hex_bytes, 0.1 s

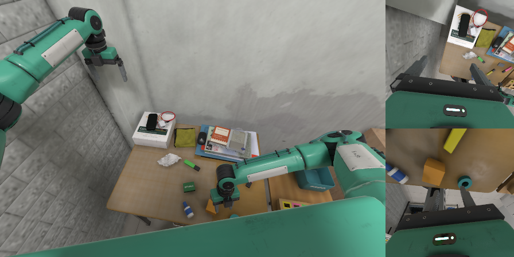R 136 763 173, 6 95 -29, 98 0 20, 53. L -349 385 596, -1 100 0, 100 1 -6, 110. Base. Head -8 50. Camera 858, 0 77 63, 100 0 0

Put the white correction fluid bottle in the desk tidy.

8806F37E77D174079085B7FD7FC7FF800800800000800800800800800
